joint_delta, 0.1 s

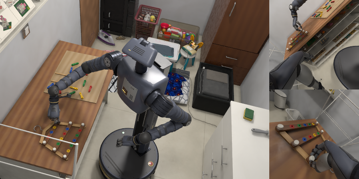R joints 9 46 -15 94 74 -64 -50, 475 -302 41, 1 0 -100, 54 84 0, 12, tips 15 33 124, 24 61 125, 6 59 125, -10 42 56, -22 42 51. L joints -45 10 -2 140 35 -71 -55, 199 137 35, 0 0 -100, -50 86 0, 96, tips 15 12 123, 21 -106 124, 4 -106 125, -13 -107 122, -28 -104 102. Torso joints 733. Base. Camera 870 747 1622, -49 -46 -74, -77 63 11

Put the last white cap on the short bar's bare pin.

R500498499495500503495488t501513496i499493498m500494497r500500500l500500500 L500500500500499500500500 B500500500
